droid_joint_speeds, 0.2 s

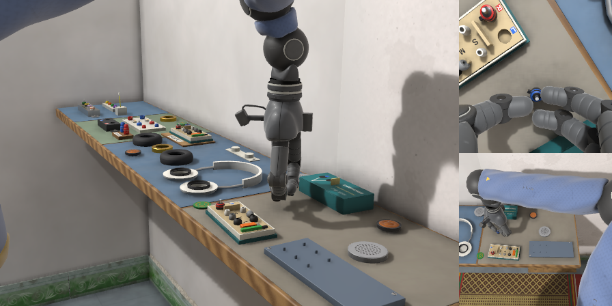R joints 116 -3 -107 99 -68 22 119, 626 241 28, 0 1 -100, 28 96 1, 3, tips 0 -15 159, 15 15 161, -15 7 159. Torso joints 456. Camera 473 -696 361, 6 96 -26, 100 -6 0

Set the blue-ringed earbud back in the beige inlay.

[0.16, 0.03, 0.04, 0.09, 0.04, 0.13, -0.33, 1.00, 0.000, 0.000, 0.000, 0.000, 0.000, 0.000, 0.000, 0.000, 0.000, -0.005]
